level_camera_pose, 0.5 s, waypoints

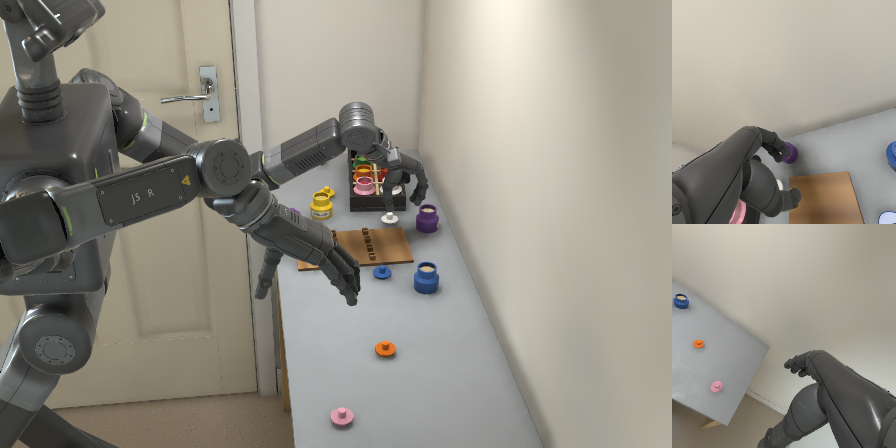R -46 692 938, 0 100 0, 100 0 7, 96, tips 15 -12 123, 21 106 124, 4 106 125, -13 107 122, -28 104 102. L 132 924 1555, 0 100 1, -87 0 -50, 45, tips 15 -17 125, 24 -77 125, 6 -77 125, -10 -40 66, -22 -39 59. Base. Camera 1030, 0 53 85, 100 1 0
R488673485500600500600500507096t500500500i500500500m500500500r500500500l500500500 L533731639500600501413500450045t500500500i500500500m500500500r500500500l500500500 B500500500

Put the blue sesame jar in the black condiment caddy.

R489673484 L543736600500600500413500450046
